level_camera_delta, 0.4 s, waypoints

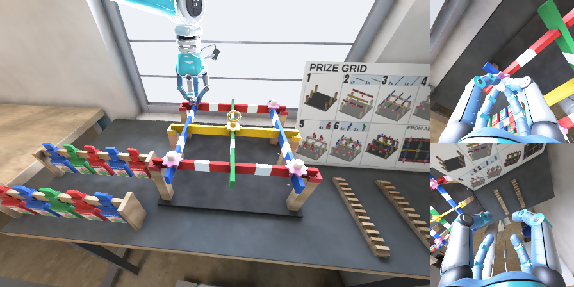R 387 5 229, -1 100 0, 24 0 -97, 48, tips 0 -31 123, 31 0 123, 0 31 123, -31 0 123. L -63 214 443, 2 100 1, 100 -2 -8, 9, tips 0 10 122, 13 0 123, 0 -13 122, -10 0 123. Base. Head 8 42. Camera 1134, 0 67 74, 100 0 0

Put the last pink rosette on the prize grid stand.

R500500500500500500501i500500500m500500500r500500500 L500503500500500500507t500505500i504500500m500496500r497500500 B500500500
